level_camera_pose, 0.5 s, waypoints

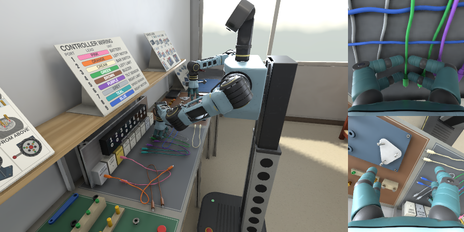R 118 482 1265, 0 100 0, 12 0 -99, 112, tips 19 -66 131, 19 66 131, -19 66 131, -19 -66 131. L -107 666 1045, -5 100 2, -38 0 -92, 6, tips 19 11 109, 19 -12 109, -19 -12 109, -19 11 109. Base. Camera 660, -2 44 90, 100 4 0
R529621566500600500512500401112t500500500i500500500m500500500r500500500 L473667511495600502462500408006t500500500i500500500m500500500r500500500 B500500500

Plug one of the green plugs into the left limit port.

L473667511495600502462500408000t500494498i500507497m500507498r500493498
